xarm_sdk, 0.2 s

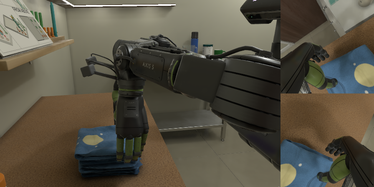R 498 -83 899, 9 45 -89, 2 -89 -45, 62, tips 15 8 124, 21 86 126, 5 86 125, -12 86 122, -28 88 109. L 497 62 898, 12 -45 -89, 1 -89 45, 62, tips 15 -9 125, 21 -85 125, 4 -86 125, -12 -86 121, -27 -84 110. Base. Camera 506 573 1187, -12 -95 -29, -99 13 -2
right.set_servo_cartesian([498.2, -83.1, 899.1, -152.9, -4.9, -1.5])
right.set_gripper_position(552)
right.move_thumb(14.9, 8.3, 124.5)
right.move_index(20.7, 85.7, 125.6)
right.move_middle(4.5, 85.6, 125.3)
right.move_ring(-12.4, 86.3, 121.7)
right.move_little(-27.6, 87.6, 108.9)
left.set_servo_cartesian([496.8, 62.2, 898.1, 152.9, -5.8, 3.6])
left.set_gripper_position(546)
left.move_thumb(15.2, -8.8, 124.7)
left.move_index(21.2, -85.3, 125.5)
left.move_middle(4.0, -85.6, 125.4)
left.move_ring(-12.2, -86.4, 121.4)
left.move_little(-26.8, -84.5, 110.5)
base.move(0.0, 0.0, 0.0)

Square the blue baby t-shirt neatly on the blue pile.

right.set_servo_cartesian([498.3, -81.0, 897.0, -152.5, -5.1, -1.6])
right.move_thumb(15.1, 8.2, 124.4)
right.move_index(20.6, 85.5, 125.6)
right.move_middle(4.5, 85.9, 125.2)
right.move_ring(-12.4, 86.1, 121.7)
right.move_little(-27.6, 87.7, 108.9)
left.set_servo_cartesian([496.5, 59.9, 898.1, 152.1, -5.9, 3.7])
left.move_thumb(15.2, -8.4, 124.7)
left.move_index(20.7, -85.0, 125.5)
left.move_middle(4.0, -85.4, 125.4)
left.move_ring(-12.3, -86.9, 121.4)
left.move_little(-27.7, -88.0, 109.2)
